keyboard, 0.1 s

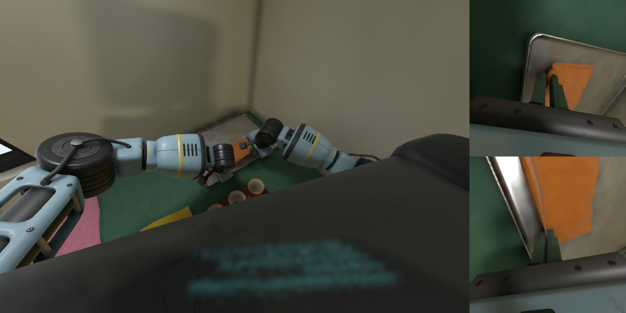R 83 582 442, -19 94 29, -53 -35 78, 2. L -75 582 335, -19 93 30, -53 -36 77, 8. Base. Camera 608, 0 81 58, 100 0 0

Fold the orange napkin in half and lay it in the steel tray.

R> z22 L> z18
